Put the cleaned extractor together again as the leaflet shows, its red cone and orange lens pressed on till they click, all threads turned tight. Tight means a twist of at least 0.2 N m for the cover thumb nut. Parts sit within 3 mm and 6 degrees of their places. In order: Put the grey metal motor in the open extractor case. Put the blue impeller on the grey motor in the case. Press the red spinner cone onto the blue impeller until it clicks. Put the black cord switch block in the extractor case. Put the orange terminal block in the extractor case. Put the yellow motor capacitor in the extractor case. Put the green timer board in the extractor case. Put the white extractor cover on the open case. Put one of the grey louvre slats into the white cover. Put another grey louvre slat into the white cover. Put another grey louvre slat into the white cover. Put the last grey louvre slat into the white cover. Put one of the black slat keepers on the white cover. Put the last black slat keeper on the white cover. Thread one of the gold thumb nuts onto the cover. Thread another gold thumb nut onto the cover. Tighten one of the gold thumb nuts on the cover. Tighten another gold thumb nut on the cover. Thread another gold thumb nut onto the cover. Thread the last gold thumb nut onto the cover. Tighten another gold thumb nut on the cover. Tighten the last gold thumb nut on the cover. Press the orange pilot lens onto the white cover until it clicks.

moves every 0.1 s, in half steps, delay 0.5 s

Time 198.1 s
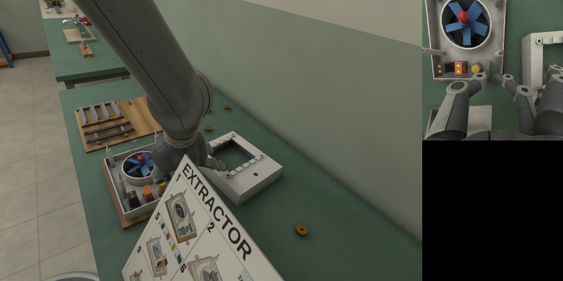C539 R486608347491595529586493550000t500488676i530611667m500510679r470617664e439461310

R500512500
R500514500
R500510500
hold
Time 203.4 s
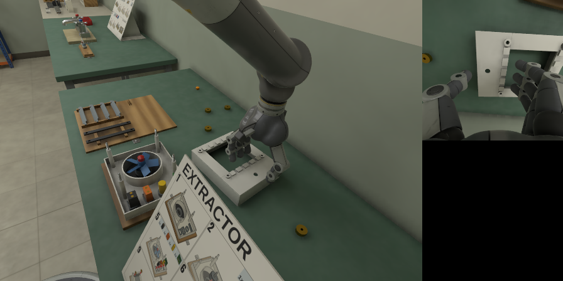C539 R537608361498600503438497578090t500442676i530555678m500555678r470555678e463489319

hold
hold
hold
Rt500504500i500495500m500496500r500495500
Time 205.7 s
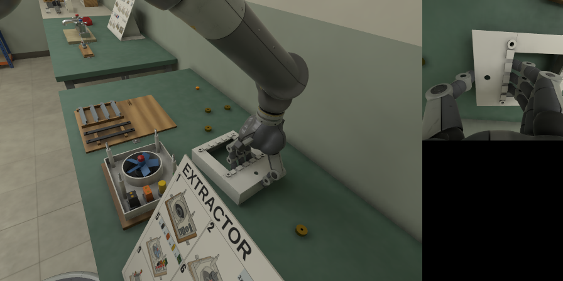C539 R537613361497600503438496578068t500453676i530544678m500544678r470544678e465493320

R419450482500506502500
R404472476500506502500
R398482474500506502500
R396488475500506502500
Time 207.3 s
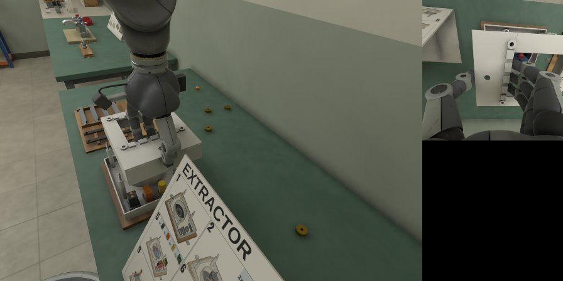C539 R475583346499600503447496585068t500453676i530544678m500544678r470544678e416448303

R500512500
hold
R500500500502500500500
hold
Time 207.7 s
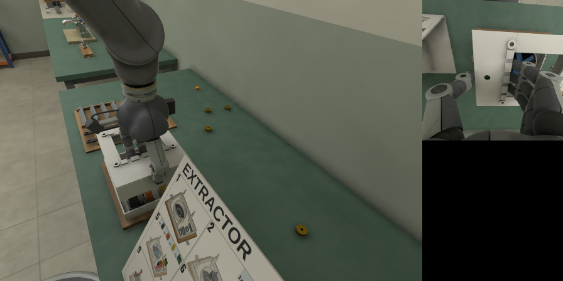C539 R471594345498600503448497585068t500453676i530544678m500544678r470544678e420450306

hold
hold
hold
hold
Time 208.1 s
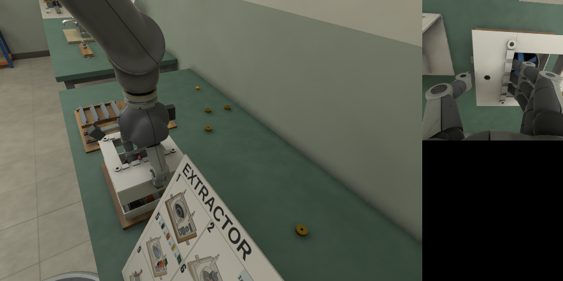C539 R471598345498600503448496585068t500453676i530544678m500544678r470544678e423451307

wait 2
R500502500502500502500
R500504498
R500504498
R500504500
R498506500
R500510500
R500516500e509508511
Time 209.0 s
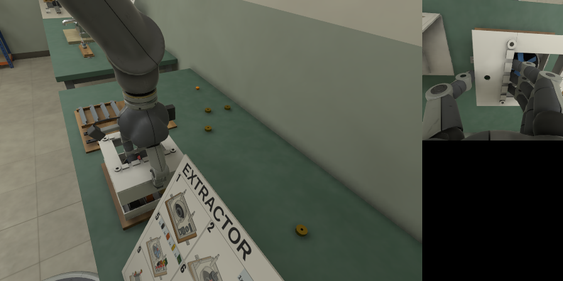C539 R471598345497600504448496585068t500453676i530544678m500544678r470544678e424451307

R500520500
R500522500
R500520500
R500512500
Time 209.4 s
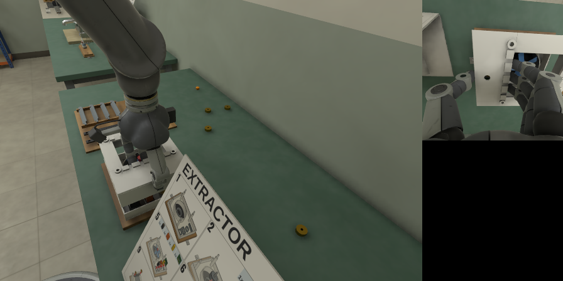C539 R471599345497600504448495585068t500453676i530544678m500544678r470544678e425452307

hold
hold
Rt500516498i500491499m500491499r500491499
Rt500505500i500497500m500497500r500497500
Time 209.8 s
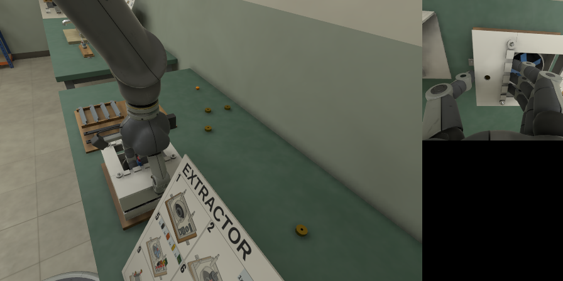C539 R471604345497600504448495585068t500453676i530544678m500544678r470544678e427454309

R500496500t500499500i500501500m500501500r500501500
R500492500t500498500i500502500m500502500r500502500
R500480500t500497500i500503500m500503500r500503500
R500464500t500496500i500504500m500504500r500504500
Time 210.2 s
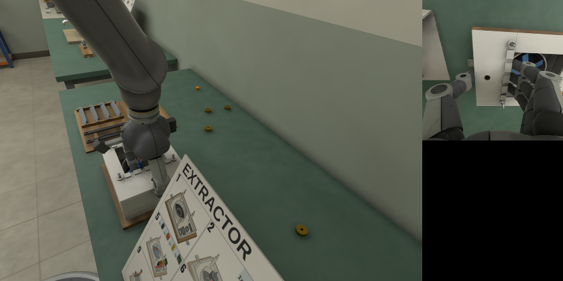C539 R471606345497600504448495585068t500453676i530544678m500544678r470544678e429454310

R498456498t500493500i500507500m500507500r500507500
R500460498t500495500
R500478500
hold
R500500500
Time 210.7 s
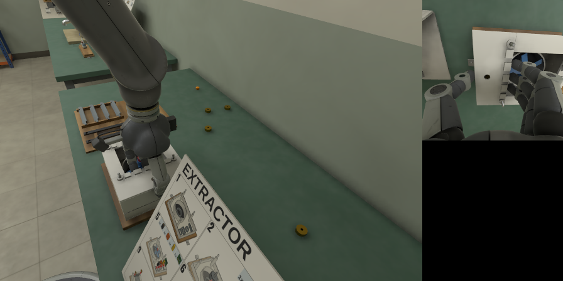C539 R471604345497600504448495585073t500450676i530546678m500546678r470546678e427454309

hold
Ri500501500m500501500r500501500
Rt500494502i500511501m500506501r500511501
Rt500484503i500531499m500518502r500531499
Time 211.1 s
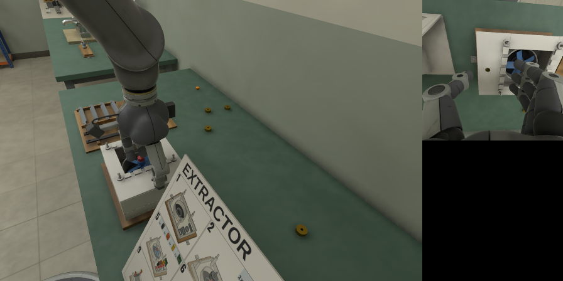C539 R471596345497600504448495585084t500445676i530552678m500552678r470552678e421450306

Rt500469502i500557488m500524502r500557488
Rt500469499i500552485m500531499r500552485
Rt500480498i500537483m500521498r500537483
Rt500490498i500517489m500513498r500517489
Rt500493498i500511491m500504499r500512491
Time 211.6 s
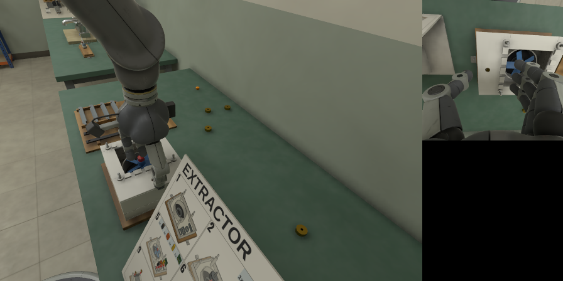C539 R471596345497600504448495585087t500444676i530555678m500554678r470555678e421450306

Rt500496498
R498498502t500503499m500496500
R489486511t500503501i500501499m500495502r500501499
R475474526t500508503i500496504m500486504r500496503
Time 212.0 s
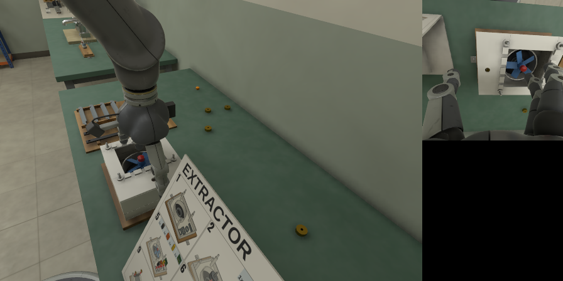C539 R471596345497600504448495585145t500415678i530610668m500583680r470610668e421450306

R455478548t500501500i500501499m500499500r500500499
R437492566498500500500t500507502i500497502m500490502r500497502
R428498575t500498498i500502498m500505497r500503498
R428498577t500501500i500503498m500497500r500501500
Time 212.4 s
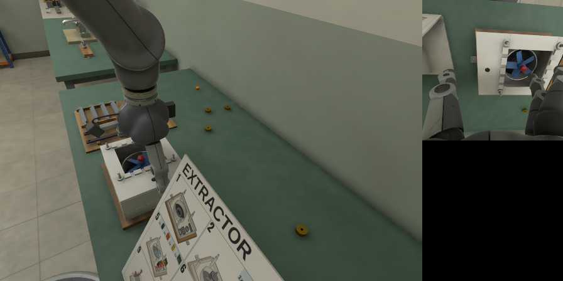C539 R471596345497600504448495585152t500409677i530623658m500589679r470624657e421450306

R428498575t500508502i500501499m500487502r500495504
R428498575500500500500t500500499i500504496m500500499r500499500
R428498575t500497498m500507498r500502498
R426498577
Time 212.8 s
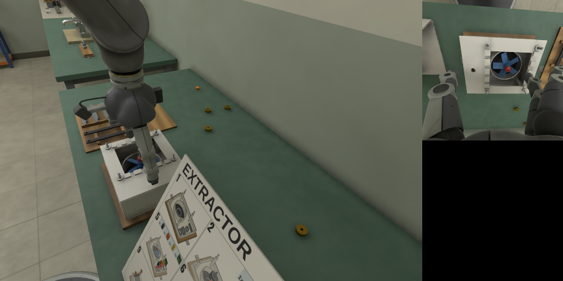C539 R461592354497600504448496585145t500414678i530621660m500582681r470622658e415448308

R426498577t500496498
R428498577500498500500m500503499
R426498575
R426498575
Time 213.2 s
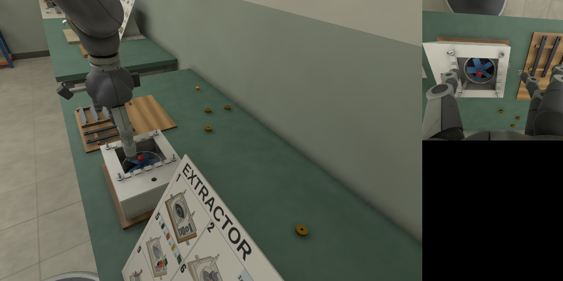C539 R446592371498600503448497586132t500418679i530621660m500573682r470620661e411449314

R428496575
R428498575
R428498577
R428498575500500498500
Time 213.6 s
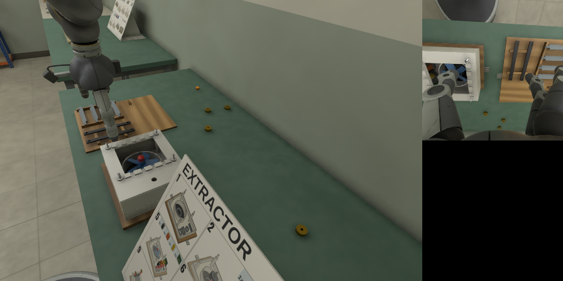C539 R429591388498600502448497585149t500413676i530624657m500585679r470625656e409450322

R428498575
R428500575
R433506572
R437516566
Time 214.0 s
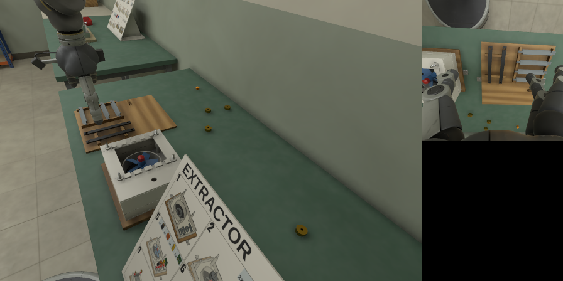C539 R413591405498600502448497585150t500412676i530624657m500586678r470625656e406454332

R453538550
R471558531
R489568513
R498566502
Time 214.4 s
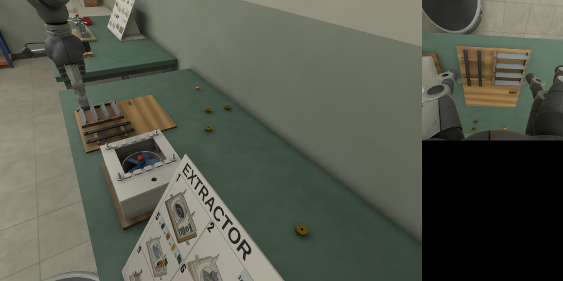C539 R397590422499600501448499585150t500412676i530624657m500586678r470625656e401460344

R500554498
R500538500
R500524500
R502512498
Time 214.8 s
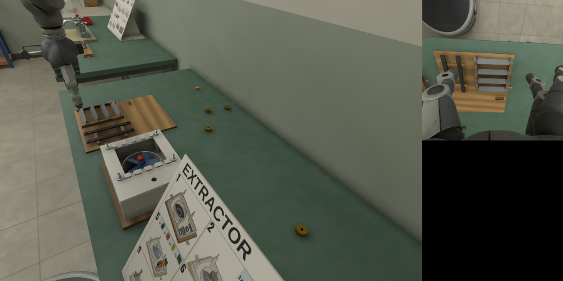C539 R386598433499600501448499585150t500412676i530624657m500586678r470625656e398468355

R502506498
hold
hold
hold
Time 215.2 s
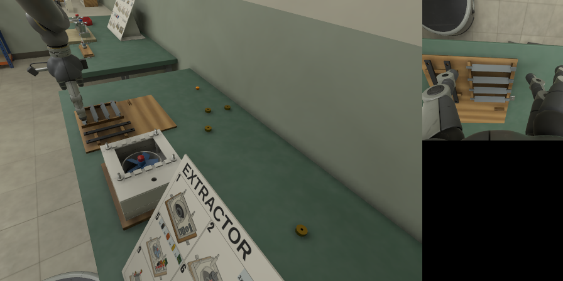C539 R386610434499600501448498585150t500412676i530624657m500586678r470625656e398474361

hold
R502516498
R502530498498500500500
R502536500
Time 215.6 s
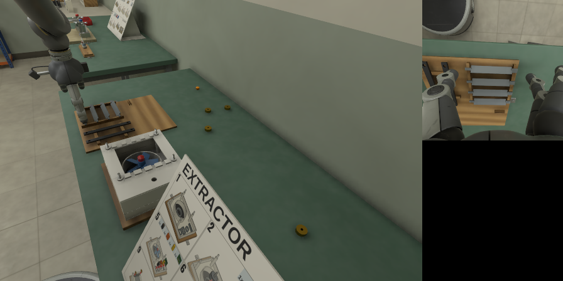C539 R386612433499600502448498585150t500412676i530624657m500586678r470625656e398475362

R502534500500500498500
R500520498
hold
hold
hold
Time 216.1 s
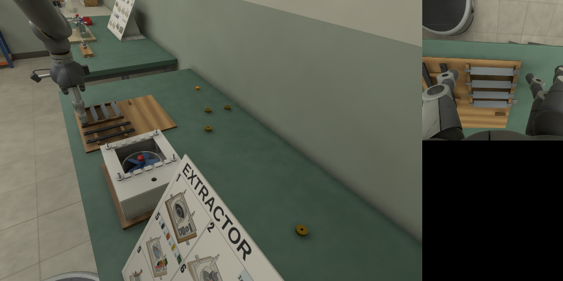C539 R386616433499600501448498585150t500412676i530624657m500586678r470625656e399477363

R498500500t500505500m500496500
Rt500506500
Rm500496500
Rt500503500m500496500
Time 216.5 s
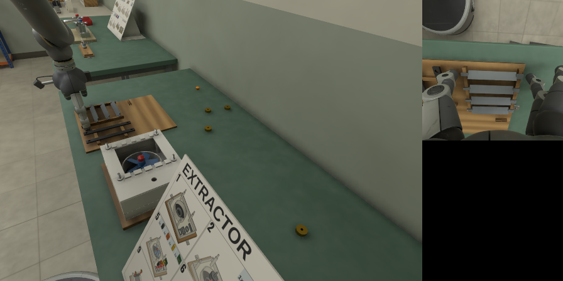C539 R386620433500600501448499585150t500412676i530624657m500586678r470625656e398479366

Rt500502500m500496500
Rt500502500m500496500
Rt500503500m500496500
Rt500500501i500499501m500498501r500499501
R500496500t500501501i500495505m500496501r500494505
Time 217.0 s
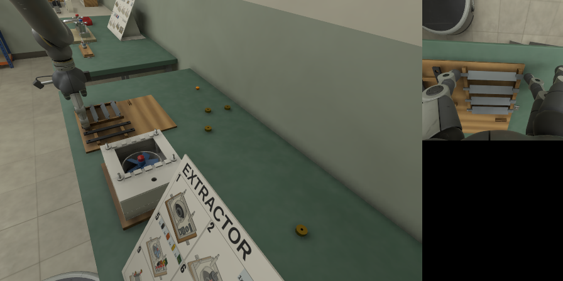C539 R386620433500600501448499585140t500418676i530624657m500581678r470625656e398479366

R500480500t500503501i500493506m500495501r500493506
R500460500i500493506r500493506
R502434498r500492506
R507416493i500495503
R525418472i500496503
R543432448i500496503r500496502
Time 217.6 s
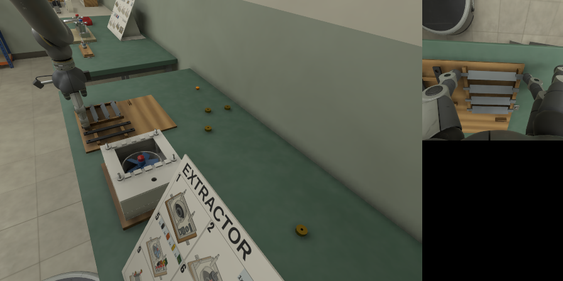C539 R386619433500600501448499585136t500418676i530623659m500577679r470622659e398479365

R559456434i500496502r500497502e514452439
R566478424
R568490420
R570490419
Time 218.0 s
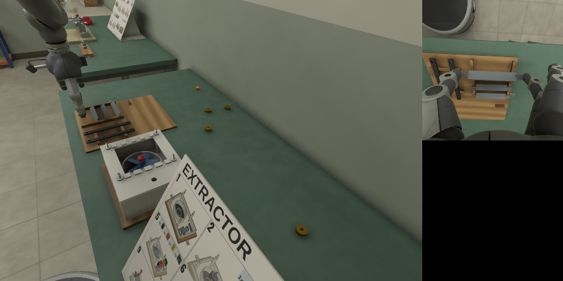C539 R387607433500600502448498585135t500419676i530616664m500577678r470614665e398471359

R570488419
R570488421
R570490421
R568490420
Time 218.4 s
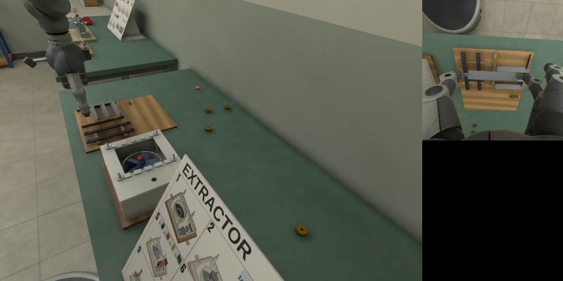C539 R400596417500600502448498585135t500419676i530610668m500577678r470611667e401460345

R568490420
R570490421
R570488419
R570488419
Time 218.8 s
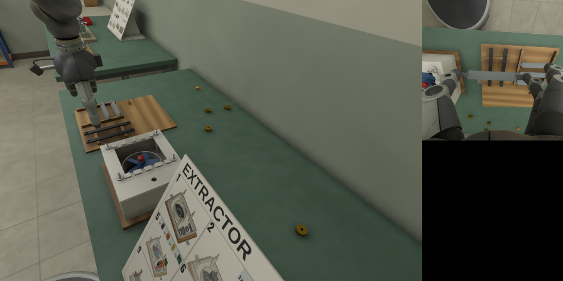C539 R416594399500600502448498585135t500419676i530610667m500577678r470611668e406454332

R570490421
R566494424
R557514435
R541536450
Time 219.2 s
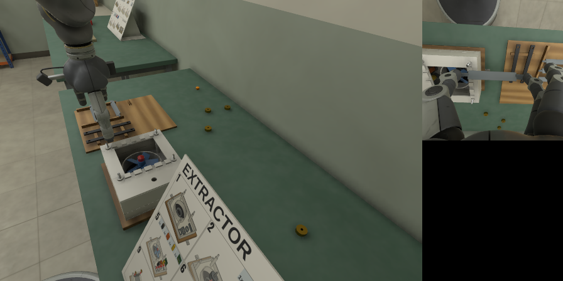C539 R431591382500600502448498585135t500419676i530610667m500577678r470611668e407449320

R523542474
R509536493
R500524498
R500512500
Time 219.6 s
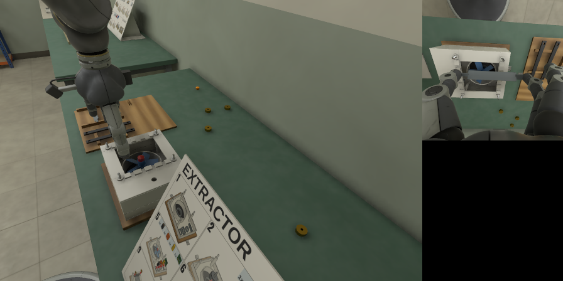C539 R446590365500600502448498585135t500419676i530610667m500577678r470611668e408447311

R500506500
hold
hold
R500500500
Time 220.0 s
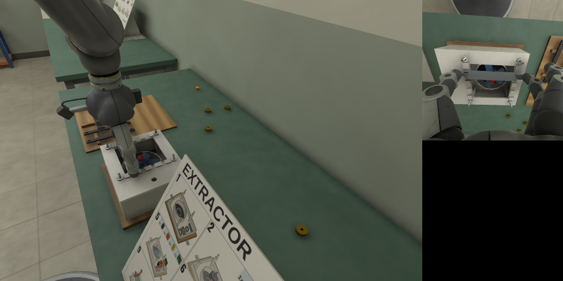C539 R450598360499600501448499585135t500419676i530610667m500577678r470611668e414449313

hold
hold
hold
hold
hold
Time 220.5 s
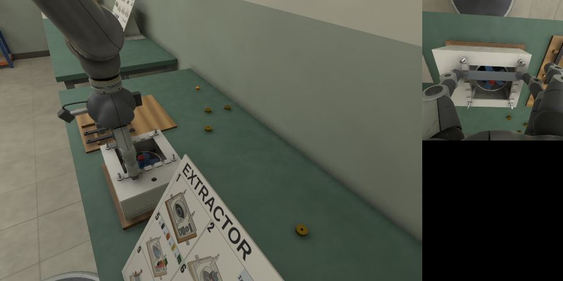C539 R450600360500600501448499585135t500419676i530610667m500577678r470611668e415450314

R500504500
R498506498
R500506498
R500504500500498500500
R500504500
R500504500
hold
R500502500
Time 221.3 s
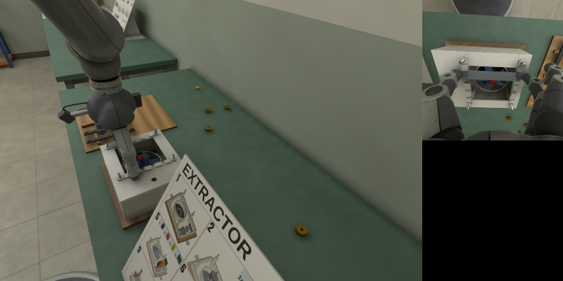C539 R450600359500600501448499585135t500419676i530610667m500577678r470611668e416450314

hold
hold
R500500500t500501500m500498500
Rt500501500m500500501
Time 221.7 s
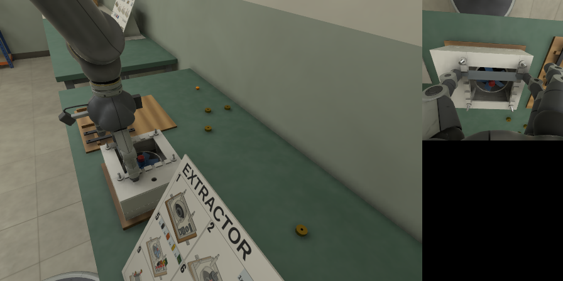C539 R450601359500600501447499585135t500419676i530610667m500577678r470611668e416450315

R500498500t500498500m500502500
R500492500t500497500m500503500
R498472502t500495500m500503500
R493454509t500494500i500504498m500506500r500504497
R472456537t500496500i500509494r500509494
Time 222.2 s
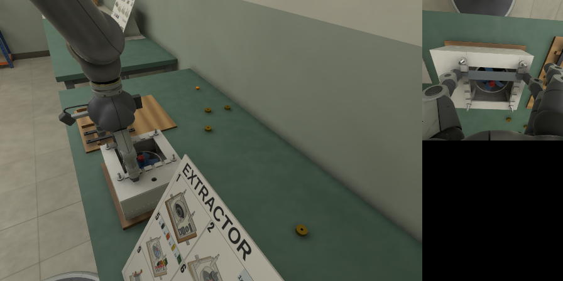C539 R450601359500600501447499585135t500419676i530610667m500577678r470611668e416450315

R453472568i500511492r500511492
R443490585i500509493r500509493
R439502586i500506495r500505495
R439508586500500502500i500504497
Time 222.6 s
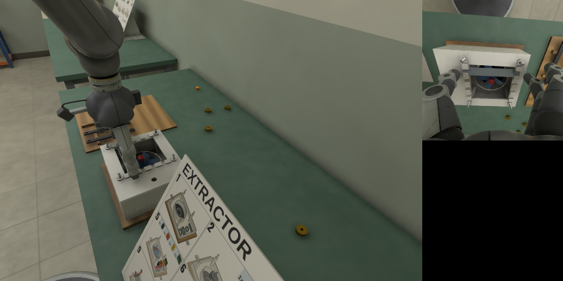C539 R450597360500600501447499585142t500415676i530610667m500581678r470611668e414449313

R439508586r500502498
R439508588
R439508588
R439508586502500500500r500501500
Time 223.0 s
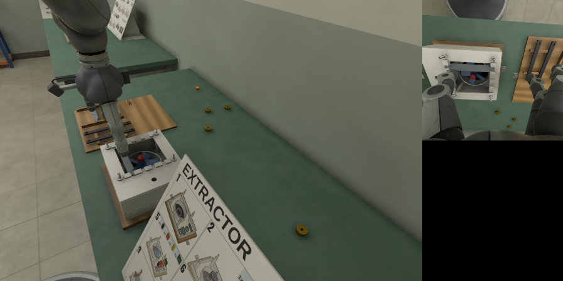C539 R440592375500600501447499585150t500412676i530621659m500585678r470622660e409448315

R439506586
R437506586
R439508586e480530558
R439508586
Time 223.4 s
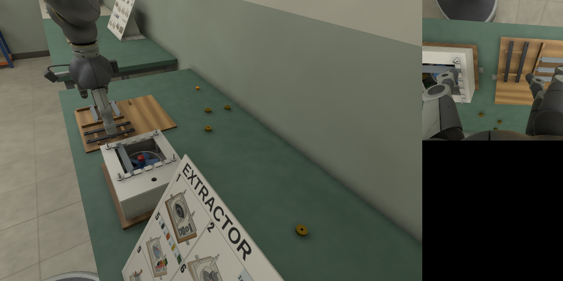C539 R426594394499600500448500585150t500412676i530625657m500585678r470624657e410452326

R439508586
R441514583
R446524575
R460544556
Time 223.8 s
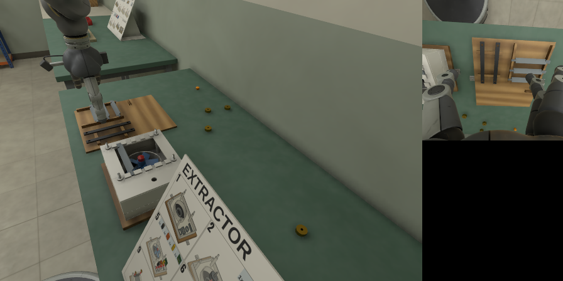C539 R414595411499600500448499585150t500412676i530624657m500585678r470625657e408458339

R476558536
R490556515
R498542504
R502524498
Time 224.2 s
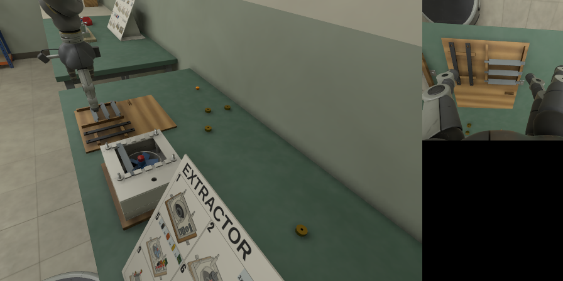C539 R399598432499600500448500585150t500412676i530624657m500585678r470625657e403467352

R502512498
R502506498
hold
R500502500
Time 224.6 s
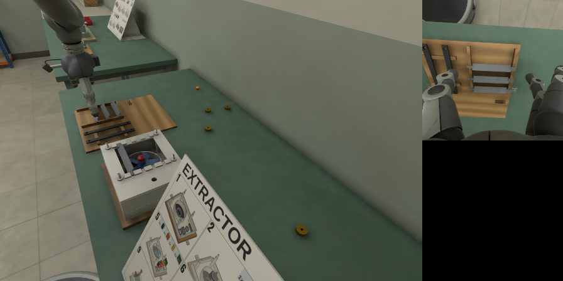C539 R394610439499600500448500585150t500412676i530624657m500585678r470625657e401476363

R502502500
hold
hold
hold
